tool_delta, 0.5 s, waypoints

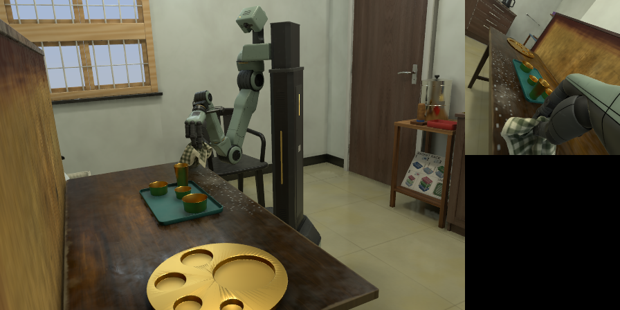R -170 350 1530, -6 96 -29, -21 -29 -93, 0, tips 19 45 149, 30 60 150, 8 62 149, -14 52 68. Base. Camera 1185, -1 25 97, 100 5 0

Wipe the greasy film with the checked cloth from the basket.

R534503503498504487500t505538482i496482492m498484491r500500500 B500500500
